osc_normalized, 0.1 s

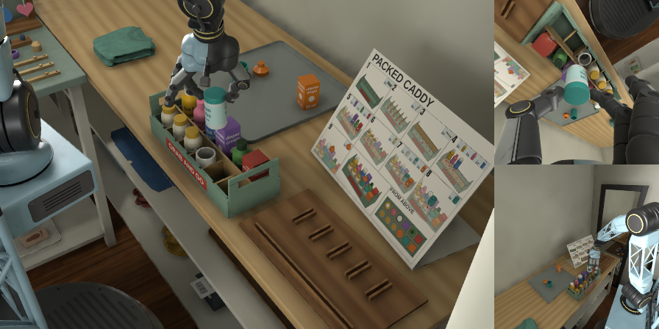R 462 -164 1045, 19 17 -97, -62 78 2, 41, tips 0 -33 175, 30 95 176, 0 31 177, -30 95 176. Base. Camera -224 -967 1778, 52 53 -67, 72 -70 0

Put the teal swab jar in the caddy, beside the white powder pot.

[-0.024, -0.024, -0.037, 0.000, 0.001, -0.050, 0.65, 0.000, 0.000, 0.000, 0.000, 0.000, 0.000, 0.000, 0.000, 0.000, 0.000, 0.000, 0.000, 0.000, 0.000, 0.000]
